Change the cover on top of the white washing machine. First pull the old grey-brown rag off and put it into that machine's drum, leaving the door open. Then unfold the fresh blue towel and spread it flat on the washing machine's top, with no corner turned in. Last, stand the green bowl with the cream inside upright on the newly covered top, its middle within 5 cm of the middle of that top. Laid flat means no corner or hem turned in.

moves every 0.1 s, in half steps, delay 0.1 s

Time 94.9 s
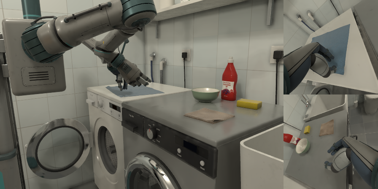C512 R503530481554547570549551429031t515525622i523570623m506570623r491532579l482532570e496473393 L471553555503600501451503413022t515471622i524434623m507434623r491468579l482468570e388462563

hold
R506500494500502500500 L510496495501502498500t500508500i500492500m500491499
R514500485500506500500 L520492487500506496500t500509500i500491500
R525500473500510500500 L537484476500512493500
R536500463500514500500 L552478467502516489500
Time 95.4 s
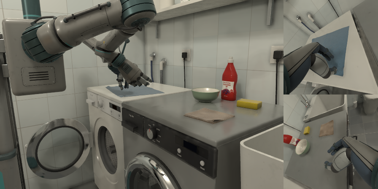C512 R504530480555547569547551428031t515525622i523570623m506570623r491532579l482532570e496473392 L473552554505600502449504414034t515477622i524428623m507428623r491468579l482468570e389461563

R544500454500516500500 L565472459503518485500
R551502447500520500500e490514453 L574468452502520482500e537496491
R553500444500520500500 L578466450500522481500
R553500444500522500500 L579466451500524481500
R552500445498522499500 L579466451502524482500
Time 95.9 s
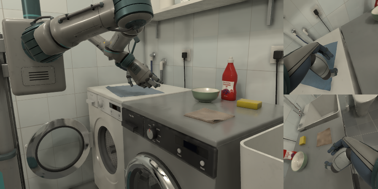C512 R517530467565547560536551422031t515525622i523570623m506570623r491532579l482532570e493475380 L492544543518598501436513424040t515480622i524425623m507425622r491468579l482468570e399459560

R552500445498520499500 L579468451502524482500
R548500448500518500500 L581474452500522481500
R540500452500518500500 L579482451500520481500
R532500454500516500500 L582492451502522482500
R527500455500514500500 L583500449502522482500
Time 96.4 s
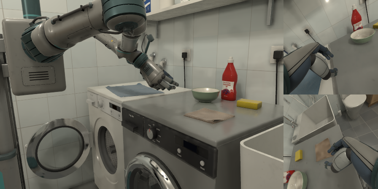C512 R530530452575547547521551416031t515525622i523570623m506570623r491532579l482532570e489477371 L514536529534594498425526439040t515480622i524425623m507425622r491468579l482468570e411459555

R523500458500514500500 L585504450500520481500
R522500459500512500500 L585506450499520483500
R521500461500512500500 L585508450501520484500
R519500460500512500500 L582508451502518482500
R517500463500510500500 L574506455501516484500
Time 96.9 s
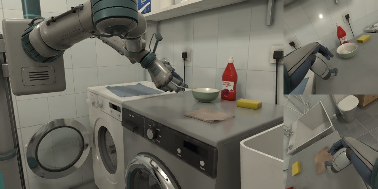C512 R537530440580547538510551415031t515525622i523570623m506570623r491532579l482532570e485480364 L538537515546588491419538455040t515480622i524425623m507425622r491468579l482468570e427467548

R515500469498508499500 L563506465501514487500
R511500479498508499500 L545504474501512491500
R506500487 L528504487500508493500
L513502494
hold
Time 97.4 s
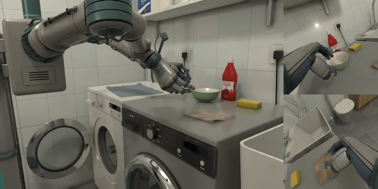C512 R541530433583547531504551414031t515525622i523570623m506570623r491532579l482532570e483481360 L553538506554583486418547466040t515480622i524425623m507425622r491468579l482468570e436476541

hold
hold
hold
L506508502
R500500500 L514518500
L524532496
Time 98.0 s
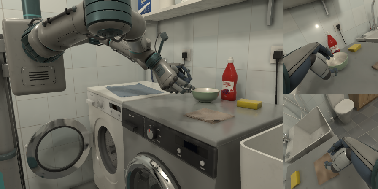C512 R541530432583547531504550414031t515525622i523570623m506570623r491532579l482532570e483481360 L554539506554583486419547466040t515480622i524425623m507425622r491468579l482468570e437477541

L531542496
L529544495
L527540496
L523536494
L520532494
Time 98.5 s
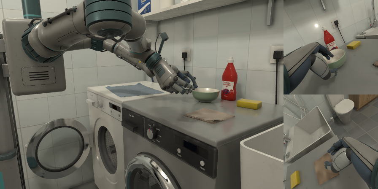C512 R541530432583547531504550414031t515525622i523570623m506570623r491532579l482532570e483481360 L561549505554583486419547466040t515480622i524425623m507425622r491468579l482468570e442486535

L515522495
L511514498
L506508499
hold
hold
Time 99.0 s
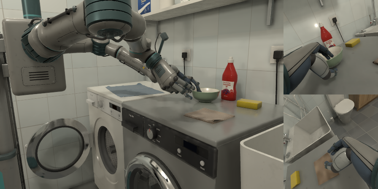C512 R541530432583547531504550414031t515525622i523570623m506570623r491532579l482532570e483481360 L565555504554583486419547466040t515480622i524425623m507425622r491468579l482468570e445492531

hold
Lt500494500i500504500m500504500
hold
Li500504500m500504500
Lt500496500i500504500m500504500
Lt500496500i500504500m500504500
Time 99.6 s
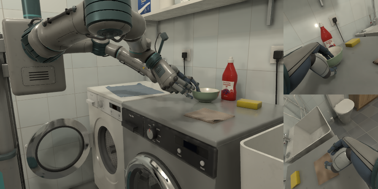C512 R541530432583547531504550414031t515525622i523570623m506570623r491532579l482532570e483481360 L565555504554583486419547466031t515475622i524429623m507429622r491468579l482468570e445492531

Lt500496500i500504500m500504500
Lt500496500i500504500m500504500
Lt500496500i500504500m500504500
Lt500496500i500504500m500504500
Lt500496500i500504500m500504501
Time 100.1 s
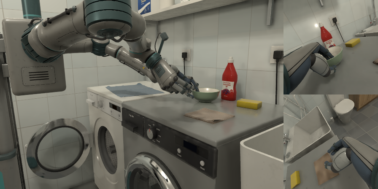C512 R541530432583547531504550414031t515525622i523570623m506570623r491532579l482532570e483481360 L565555504554583486419547466019t515469622i524435623m507435622r491468579l482468570e445492531

Lt500496500i500504499m500504500
Lt500496500i500504499m500505500
Lt500496500m500505500
Lt500496500i500497501m500505500
Lt500496500m499500500
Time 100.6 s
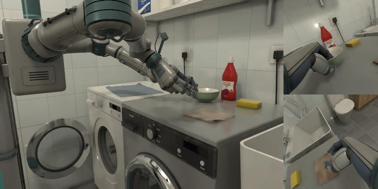C512 R541530432583547531504550414031t515525622i523570623m506570623r491532579l482532570e483481360 L565555504554583486419547466008t515463622i524440622m507441623r491468579l482468570e445492531

Lt500496500
Lt500496500
Lt500499500i500502500m500502500
Lt501488494i499508498m500509496r500501497l501500499
Lt503476487i498515496m499515493r500501496l501501496
Lt505469480i497518494m499519489r500501496l502501496
